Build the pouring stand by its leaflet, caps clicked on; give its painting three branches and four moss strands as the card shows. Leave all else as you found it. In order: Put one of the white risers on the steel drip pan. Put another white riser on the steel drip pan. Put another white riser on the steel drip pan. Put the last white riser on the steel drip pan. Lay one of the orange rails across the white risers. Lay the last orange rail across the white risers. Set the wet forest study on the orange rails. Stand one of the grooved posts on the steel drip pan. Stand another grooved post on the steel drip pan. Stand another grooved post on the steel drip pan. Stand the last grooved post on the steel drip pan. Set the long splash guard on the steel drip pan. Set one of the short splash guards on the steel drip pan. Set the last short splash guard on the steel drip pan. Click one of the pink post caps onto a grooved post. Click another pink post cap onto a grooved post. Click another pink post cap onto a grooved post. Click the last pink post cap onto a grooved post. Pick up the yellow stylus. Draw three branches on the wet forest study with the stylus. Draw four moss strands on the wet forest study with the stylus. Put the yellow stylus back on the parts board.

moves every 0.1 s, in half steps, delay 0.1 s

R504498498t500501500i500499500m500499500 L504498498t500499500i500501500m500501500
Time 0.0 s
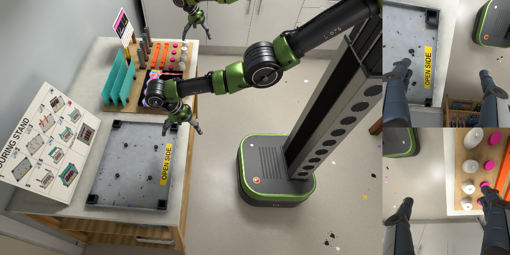C555 R502703548500600500400500503126t500425646i512574647m488574647e561620517 L486704387500600500600500497126t500575645i512426647m488426647e550617385

R498490506502504504500t500509500i500491500m500491500 L504504498500500506500t500491500i500509500m500509500
R488480519505508507500t500512500i500488500m500488500 L506512500501500511500t500488500i500512500m500512500
R474462536508514512500t500511500i500489500m500489500 L520526499500500521500t500489500i500511500m500511500
R463448550511522518500t500510499i500490499m500490499 L540538498502500531500t500489500i500511500m500511500
R455434562513526522500t500511500i500489500m500489500 L571548496502500534500t500489500i500511500m500511500
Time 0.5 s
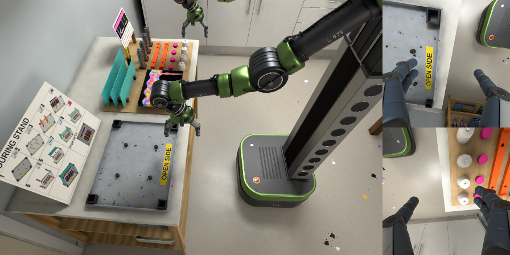C555 R497699553494600504401494510104t500438646i512560647m488560647e561619519 L488708387490599500599510497105t500562646i512439647m488439647e561626385

R453426571513530525500t500511500i500489500m500489500 L599550494502500531500t500489500i500511500m500511500
R453420576514532526500t500512500i500488500m500488500 L619550496500500524500t500489500i500511500m500511500
R455418578516534527500t500511500i500489500m500489500 L627548495499500516500t500489500i500511500m500511500
R458414578514534526500t500511500i500489500m500489500 L629546494500500508500t500489500i500511500m500511500
R462412579514532526500t500511500i500488500m500488500 L629542494t500489500i500512500m500512500
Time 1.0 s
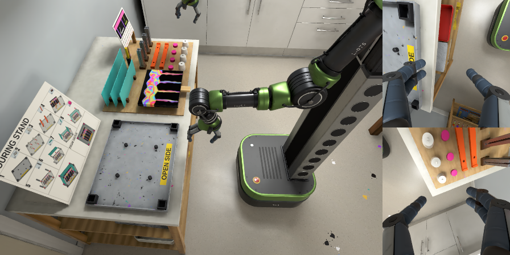C555 R487682570478596518409473532071t500455646i512543647m488543647e559616525 L512718386473596501596527497072t500545646i512456647m488456647e595642384

R468410578513532525500t500511500i500489500m500489500 L629540494t500489500i500512500m500512500
R473408578513532525500t500510499i500493499m500493499 L630538495500500497500t500488500i500512500m500512500
R480406576513534525500t500503500i500497500m500497500 L630538495t500488500i500512500m500512500
R485402575511534526500t500509498i500493499m500493499 L630536495500500494500t500487500i500512500m500512500
R489404570511532526500t500500501i500499500m500499500 L630534495500500492500t500487500i500513500m500513500
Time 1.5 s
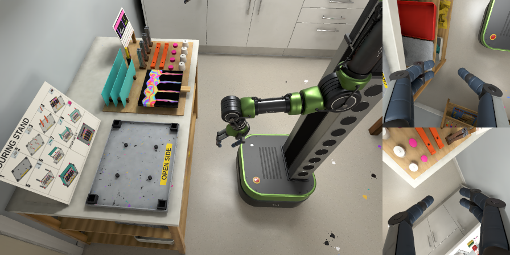C555 R480662588467588534426454549049t500467645i512533646m488533646e559611532 L540727385474597501597526498038t500528646i512473647m488473647e621644383

R490408569511530523500t500499500 L630534495499500489500t500494498i500505499m500505499
R492418560511526521500t500497501 L629532494501500487500t500483494i500514496m500514496
R496432550508522518500 L630530492501500487500t500494499i500504499m500504499
R499454531505514512500 L631528494501500487500t500486496i500511497m500511497
L633526495499500486500t500505502i500497501m500497501
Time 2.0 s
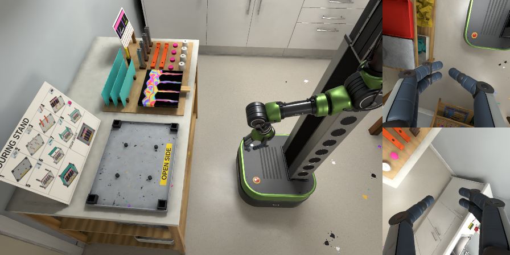C555 R478646600462581545444441558048t500467646i512532646m488532646e559608536 L566733384482598501598518498011t500513643i512485645m488485645e636642383

L630524495499500486500t500507503i500497502m500497502
L627520495501500484500t500509503
L613516493499500486500
L595512496499500489500i500499500m500499500
L565508496500500492500
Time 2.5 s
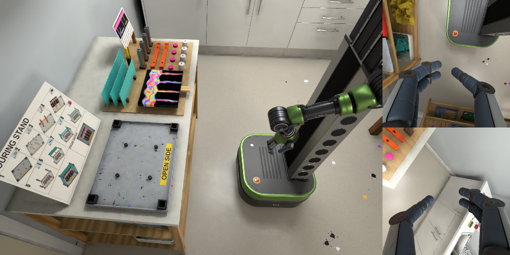C555 R478644602461580547446440558048t500467646i512532646m488532646e559608537 L593738384493600500600507497019t500519645i512483647m488483647e653637383

L535506497
L513502498
hold
hold
L501500499
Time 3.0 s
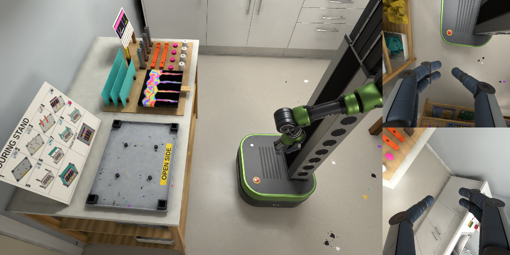C555 R478644602461580547446440558048t500467646i512532646m488532646e559608537 L599739383496600500600504497020t500519645i512482646m488482646e657635382

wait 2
R505494497 L503500497
R505494494 L504500496
hold
R503496497
L501500499
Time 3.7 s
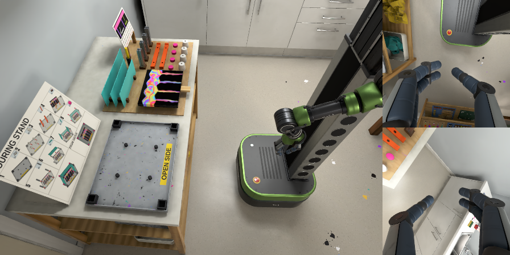C555 R478644601461580546445440558048t500467646i512532646m488532646e559608537 L600739383495600500600505497020t500519645i512482646m488482646e657635383

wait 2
B505504507
B515511521
B526520536
B534528549
B541535560
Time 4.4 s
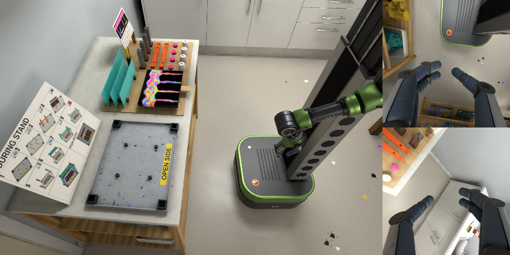C555 R465643589458580544443439555048t500467646i512532646m488532646e547608528 L598739378495600499600505503020t500519645i512482646m488482646e654635380

B546539567
B548541569
B546539567
B541535562
B535530552
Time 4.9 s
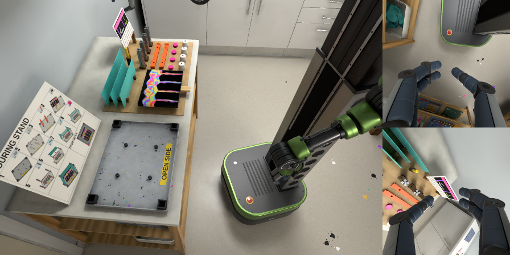C555 R409644520450580533431440540048t500467646i512532646m488532646e506608483 L589739348496600499596504527020t500519645i512482646m488482646e644635365

B527522539
B517513524
hold
hold
hold
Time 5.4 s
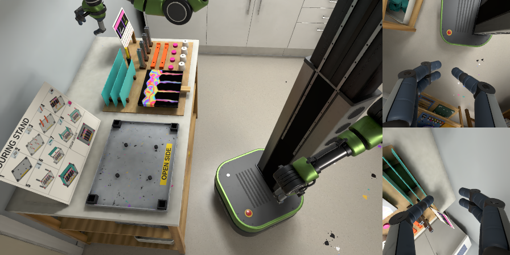C555 R389643480446580527426440530048t500467646i512532646m488532646e489608456 L589739332496600499592504539020t500519645i512482646m488482646e642635356

hold
hold
hold
hold
hold
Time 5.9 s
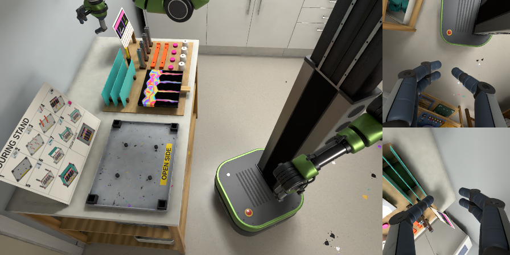C555 R389644482446580527426440531048t500467646i512532646m488532646e489608456 L589739333496600498592504538020t500519645i512482646m488482646e641635356

hold
R506496502
R503500500 L503504500
R501510496e499510499 L501512499e497514500
R501524496e499524499 L500526497e499526499
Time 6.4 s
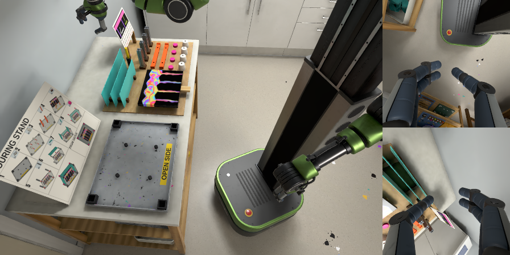C555 R389644483446580527427440531048t500467646i512532646m488532646e489608456 L589739333496600498592505538020t500519645i512482646m488482646e641636356

R503536497e500540500 L500538497e500540500
R503548500e500548500 L501550499e499548499
R504558501e500552500 L503560500e494554498
R504560501e501552499 L503562500e494554498
R503554500e500550500 L503556500e496552499
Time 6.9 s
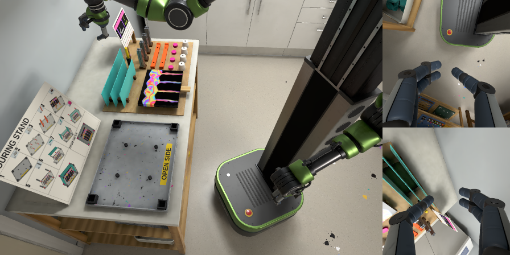C555 R389654483446580527426440531048t500467646i512532646m488532646e489618456 L589750333496600498592504538020t500519645i512482646m488482646e640646356

R503546497e499548499 L503548500e500550500
R503544497e499548499 L503548500e500550500
R503546497e499550499 L503550500e500550500
R503546500e499550499 L501550499e500552500
R503548500e500550500 L501550499e500552500
